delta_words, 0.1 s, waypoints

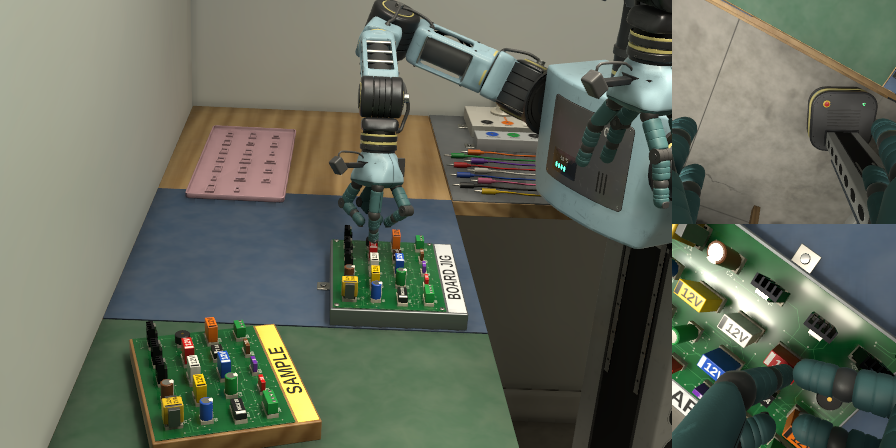R 92 680 1504, 0 96 -27, -58 22 78, 0, tips 1 -1 133, 19 13 106, -19 13 105, -19 -13 106. L 358 401 1083, 0 100 0, -44 0 90, 112, tips 19 66 131, 19 -66 131, -19 -66 131, -19 66 131. Base. Camera 755, 2 40 91, 100 -5 0

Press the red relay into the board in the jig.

R up 6 away 30 tipaway 1 tipright 1t500501499i500500500m500500500r500501499 L left 3 near 1 tipaway 0 B500500501
